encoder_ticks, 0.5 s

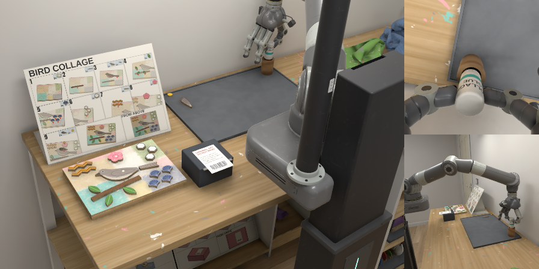R joints 45 66 28 51 -51 80 -140, 680 -399 115, 0 0 -100, -10 99 0, 26, tips 0 -28 158, 30 95 176, 0 22 160, -30 94 176. Torso joints 849. Base. Camera -720 960 1136, 64 -48 -60, -58 -81 3
2555,2802,2367,2631,1473,2960,455,26,0,-28,158,30,95,176,0,22,160,-30,94,176,849,0,0,2048

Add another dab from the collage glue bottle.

2555,2815,2365,2635,1476,2940,465,11,0,-22,155,30,95,176,0,12,156,-30,94,176,849,0,0,2048
